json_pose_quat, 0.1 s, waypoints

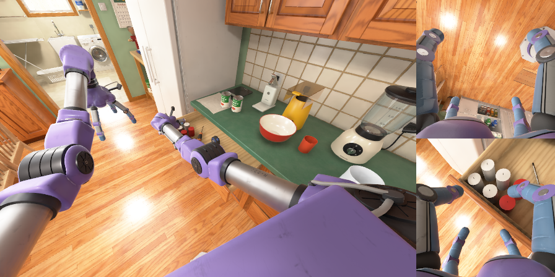R 904 -105 145, 64 -28 -71, -76 -20 -61, 121, tips 0 -70 179, 69 0 179, -7 70 178, -69 0 179. L 779 202 374, -1 7 -100, -17 -98 -7, 195, tips 0 110 179, 110 0 179, 0 -110 179, -110 0 179. Camera 95 -32 791, 66 -28 -70, -39 -92 0
{"right": {"position": [0.904, -0.105, 0.145], "rotation": [0.123, -0.686, 0.621, -0.359], "gripper": 0.121, "thumb": [0.000, -0.070, 0.179], "index": [0.069, 0.000, 0.179], "middle": [-0.007, 0.070, 0.178], "ring": [-0.069, 0.000, 0.179]}, "left": {"position": [0.779, 0.202, 0.374], "rotation": [0.035, -0.996, 0.085, 0.007], "gripper": 0.195, "thumb": [0.000, 0.110, 0.179], "index": [0.110, 0.000, 0.179], "middle": [0.000, -0.110, 0.179], "ring": [-0.110, 0.000, 0.179]}}

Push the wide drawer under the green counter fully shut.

{"right": {"position": [0.914, -0.185, 0.145], "rotation": [0.096, -0.664, 0.583, -0.458], "gripper": 0.120, "thumb": [0.000, -0.069, 0.179], "index": [0.070, 0.000, 0.179], "middle": [0.002, 0.070, 0.179], "ring": [-0.070, 0.000, 0.179]}, "left": {"position": [0.778, 0.202, 0.374]}}
